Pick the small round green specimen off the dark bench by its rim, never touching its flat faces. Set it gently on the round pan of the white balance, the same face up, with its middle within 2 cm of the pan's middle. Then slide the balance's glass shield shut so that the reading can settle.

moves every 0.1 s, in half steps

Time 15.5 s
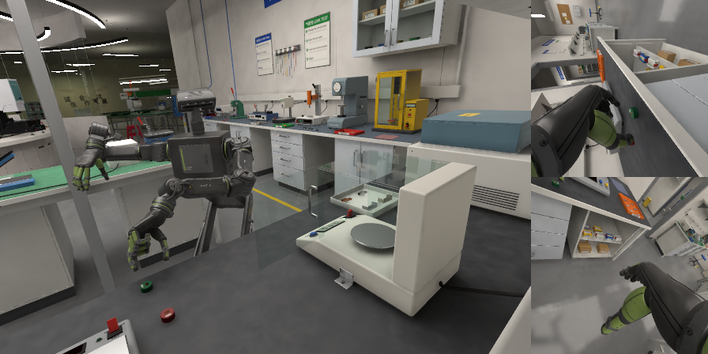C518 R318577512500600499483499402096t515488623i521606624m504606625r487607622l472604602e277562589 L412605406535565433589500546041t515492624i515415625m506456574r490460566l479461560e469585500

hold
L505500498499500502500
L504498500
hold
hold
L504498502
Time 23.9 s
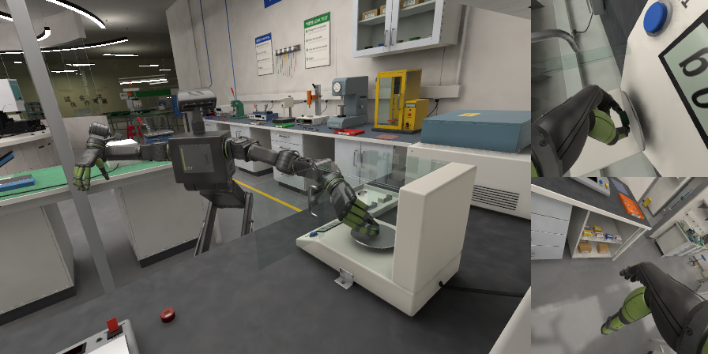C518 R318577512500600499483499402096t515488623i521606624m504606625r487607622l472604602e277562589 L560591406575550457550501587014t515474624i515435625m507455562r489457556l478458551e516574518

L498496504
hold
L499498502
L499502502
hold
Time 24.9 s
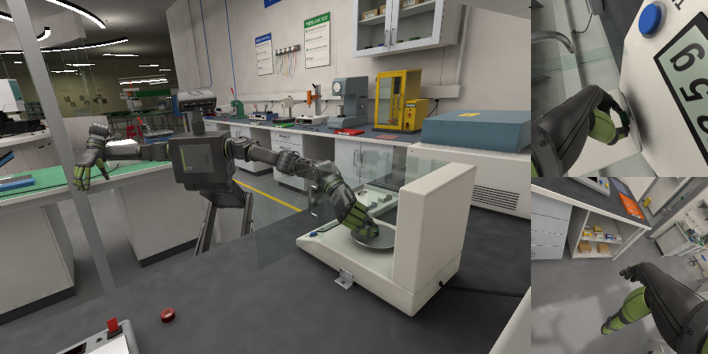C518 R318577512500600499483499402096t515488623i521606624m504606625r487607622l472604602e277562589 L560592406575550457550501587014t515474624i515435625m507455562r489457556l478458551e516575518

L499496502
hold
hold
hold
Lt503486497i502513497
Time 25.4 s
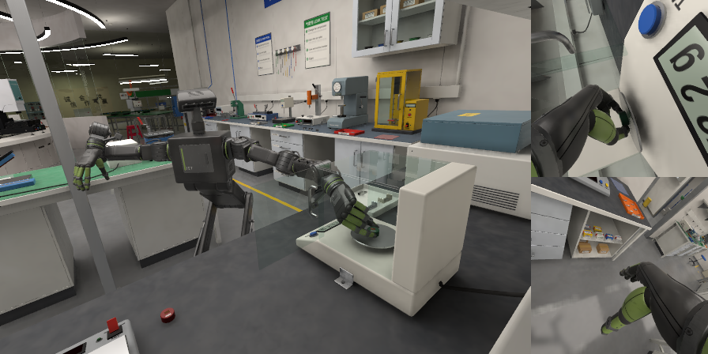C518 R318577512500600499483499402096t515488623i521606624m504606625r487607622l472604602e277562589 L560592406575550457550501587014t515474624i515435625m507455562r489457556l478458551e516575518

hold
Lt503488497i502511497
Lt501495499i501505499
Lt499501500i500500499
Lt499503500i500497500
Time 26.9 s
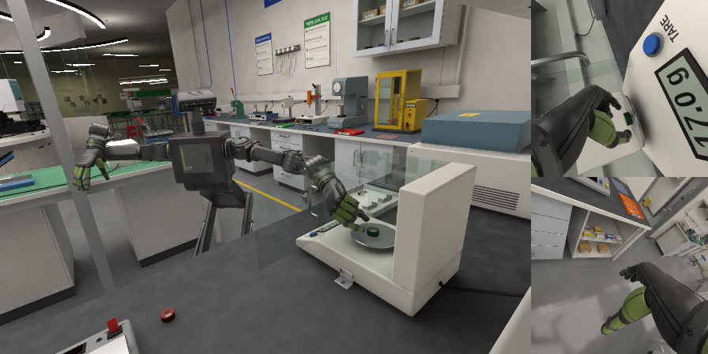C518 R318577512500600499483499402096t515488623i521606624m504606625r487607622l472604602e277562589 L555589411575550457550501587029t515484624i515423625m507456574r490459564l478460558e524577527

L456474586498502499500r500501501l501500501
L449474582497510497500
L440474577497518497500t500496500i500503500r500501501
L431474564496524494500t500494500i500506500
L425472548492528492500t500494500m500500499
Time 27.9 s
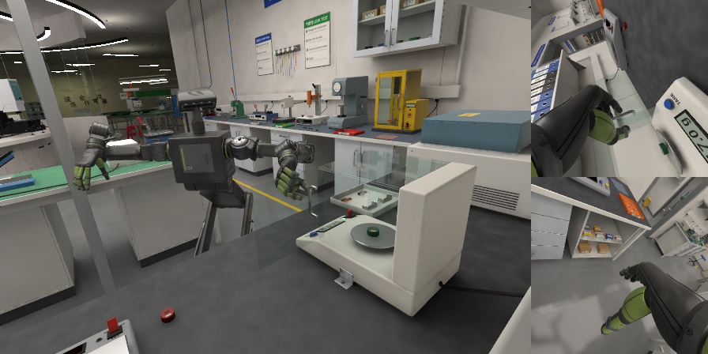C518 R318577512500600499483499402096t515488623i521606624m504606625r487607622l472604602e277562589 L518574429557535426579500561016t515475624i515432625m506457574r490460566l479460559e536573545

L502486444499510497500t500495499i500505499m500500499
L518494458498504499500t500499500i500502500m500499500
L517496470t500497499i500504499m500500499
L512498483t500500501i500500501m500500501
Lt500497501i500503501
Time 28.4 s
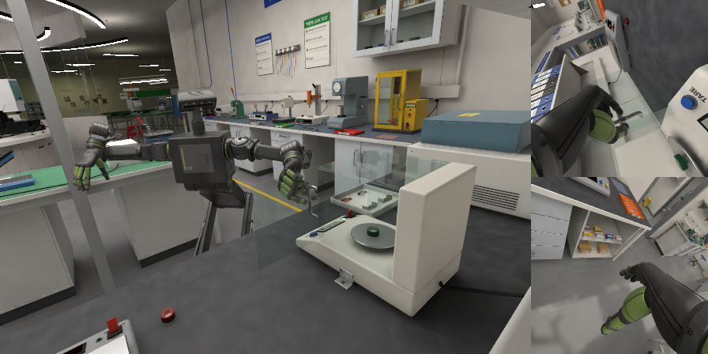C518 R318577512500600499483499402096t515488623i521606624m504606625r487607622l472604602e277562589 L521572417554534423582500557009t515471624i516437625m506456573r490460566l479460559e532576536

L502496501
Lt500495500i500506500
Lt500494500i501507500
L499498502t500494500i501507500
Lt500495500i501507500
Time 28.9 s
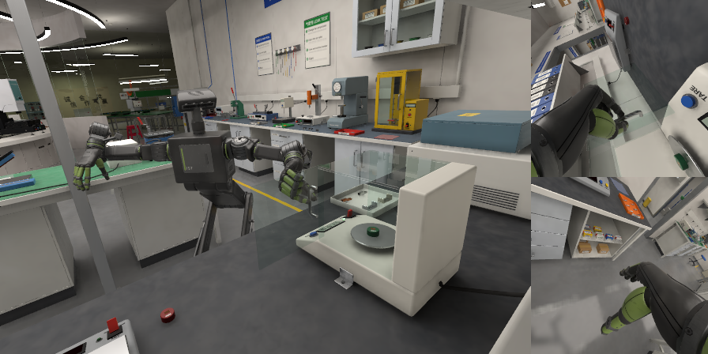C518 R318577512500600499483499402096t515488623i521606624m504606625r487607622l472604602e277562589 L521572417554534423582500557001t515465625i516442626m506457574r490460566l479460559e532575536

Lt500498499i501506499
Lt500492497i501509497m500500499r500500499
L498500499t501485494i502515493m500500497r500500497l500500498
Lt502480492i503519491
Li503517492m500500497r500500497l501500497
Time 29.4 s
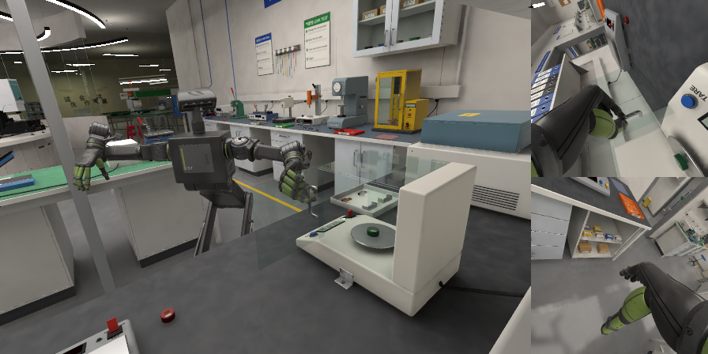C518 R318577512500600499483499402096t515488623i521606624m504606625r487607622l472604602e277562589 L521572417554534423582500557000t515463624i517446625m506456572r490460564l478460558e531576536

Li503518492m500500497r500500497
Lm500500497l501499498
L499500506m500500497r500500497l500500498
L510498513
L528498525t503483494m500500497r500499497l500500498
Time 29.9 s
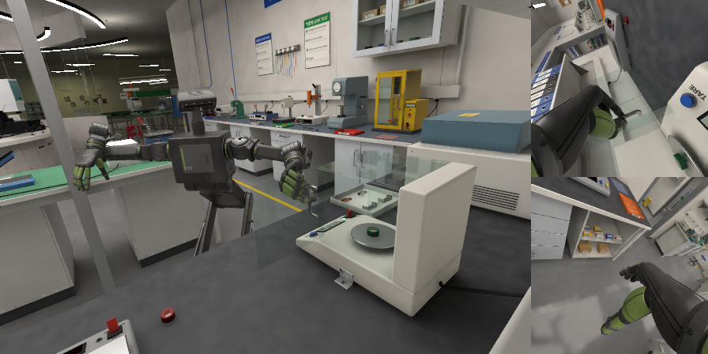C518 R318577512500600499483499402096t515488623i521606624m504606625r487607622l472604602e277562589 L522572417554534423582500557000t515461623i516445626m506456568r490460560l479460554e532575537

L553498543
L575498554m500500497r500499498l500499498
L583498560
L587500562t503485495m500499498r500499498l500499498
L587500562
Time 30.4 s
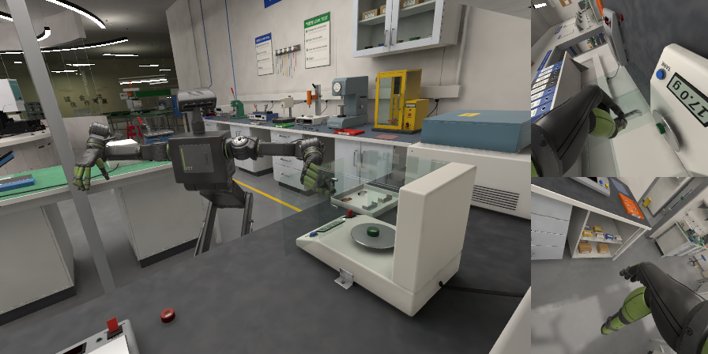C518 R318577512500600499483499402096t515488623i521606624m504606625r487607622l472604602e277562589 L540572430554534423582500557000t515460624i516445626m507456564r490459557l478459552e540570553

L585500561502500501500
L576500555
L563500545
L544500530
L528500521
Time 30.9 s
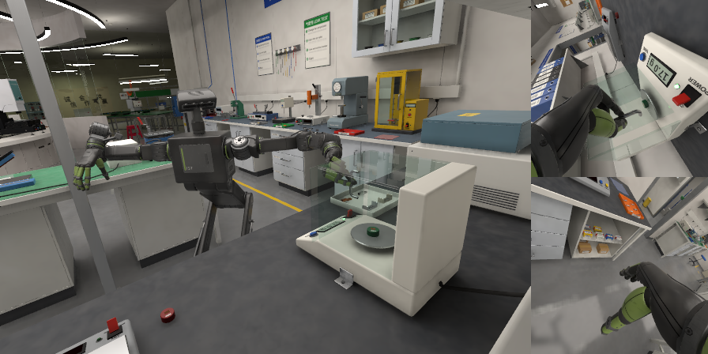C518 R318577512500600499483499402096t515488623i521606624m504606625r487607622l472604602e277562589 L556572442553534423582500557000t515460624i516445626m507455564r490458556l478459551e543563565

L518500514
L515500511
L511500509
L511500509
L509500508
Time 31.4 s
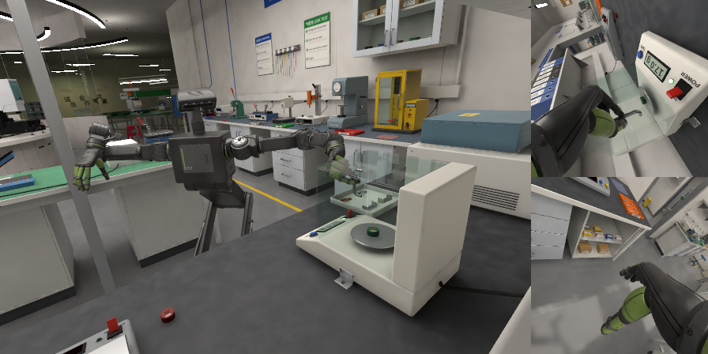C518 R318577512500600499483499402096t515488623i521606624m504606625r487607622l472604602e277562589 L560572444553534423582500557000t515460624i516445626m507455564r490458556l478459551e543562567

L508500508
L508500506
L508500506
L509500508
hold
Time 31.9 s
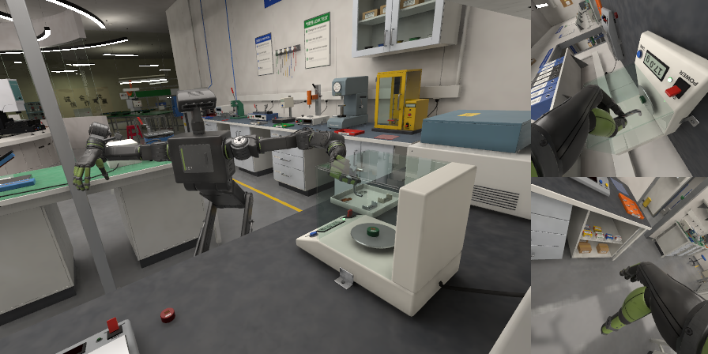C518 R318577512500600499483499402096t515488623i521606624m504606625r487607622l472604602e277562589 L561572445553534423582500557000t515459624i516444626m507455564r490458556l478459551e543562567

hold
Lt502490496i503519493m500500499r500499500
L508500508t501496499i501508498
L505500509t500501500i500499500m500500501r500501500
L505500509t500503500i500498499m500500501r500501500
L503500508t500506500i500498499
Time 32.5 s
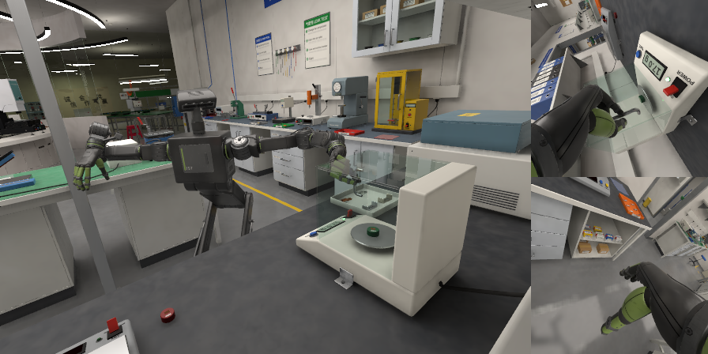C518 R318577512500600499483499402096t515488623i521606624m504606625r487607622l472604602e277562589 L561572446554534423582500557000t515460623i515437627m507455564r490458556l478459551e543561568

L500498511t500515501i500490498m500500502r500500503l500500502
L490496518t500526501i500479497m500501506r500501503l500501503
L482492527t500530501i501469496m500501506r500501507l501502506e502492529
L471490542t500523500i500478499m500500506l500501504e501484548
L463486556i500492501m500500505l500500502e498468560
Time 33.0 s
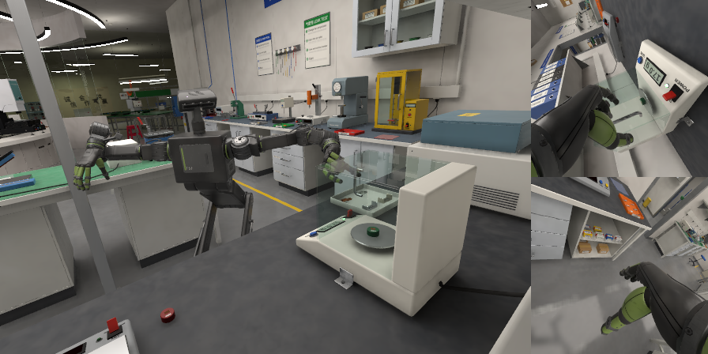C518 R318577512500600499483499402096t515488623i521606624m504606625r487607622l472604602e277562589 L557571454554534423582500557047t515493625i515407624m507456571r490460563l478460556e543559575

L458486560i500503502r500500502l500500502e493460567
L458486556i500504501r500500502e490460559
L469490541e490470544
L480494526r500500502l501500502
L489496510
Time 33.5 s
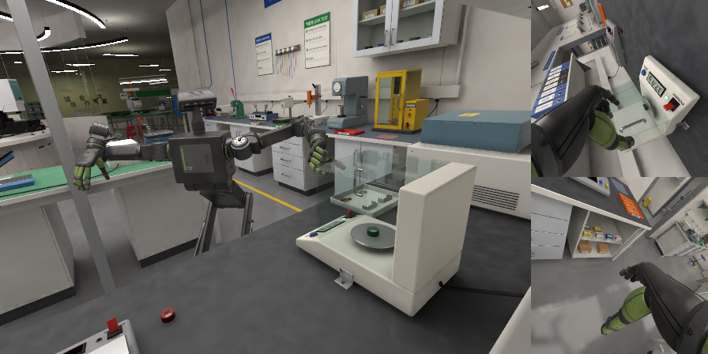C518 R318577512500600499483499402096t515488623i521606624m504606625r487607622l472604602e277562589 L549569465554534423582500557047t515496624i515411625m507456574r490460565l478461558e541549589

hold
hold
hold
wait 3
L501498498
hold
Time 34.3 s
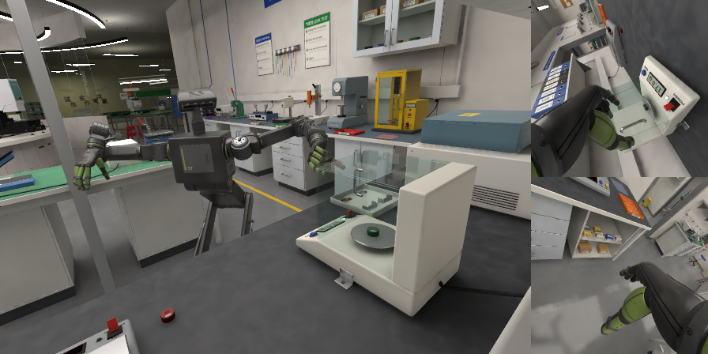C518 R318577512500600499483499402096t515488623i521606624m504606625r487607622l472604602e277562589 L549568465554535423582500557047t515496624i515411625m507456574r490460566l479460559e541549589

hold
hold
hold
hold
hold
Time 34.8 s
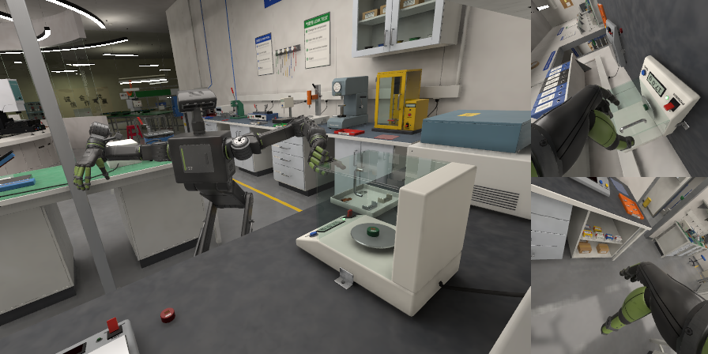C518 R318577512500600499483499402096t515488623i521606624m504606625r487607622l472604602e277562589 L549568465554535423582500557047t515496624i515411625m507456574r490460566l479460559e541549589

hold
hold
hold
hold
hold
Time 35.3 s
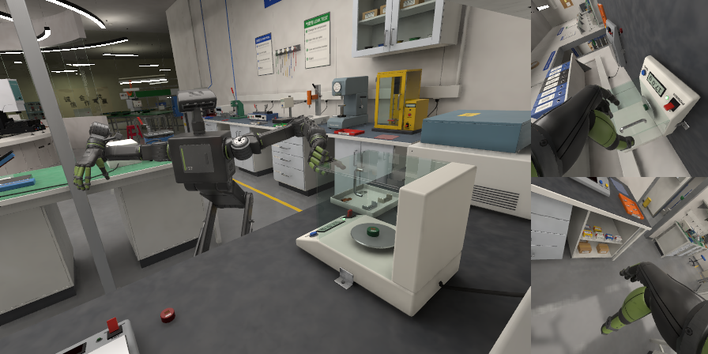C518 R318577512500600499483499402096t515488623i521606624m504606625r487607622l472604602e277562589 L549568465554535423582500557047t515496624i515411625m507456574r490460566l479460559e541549589

done
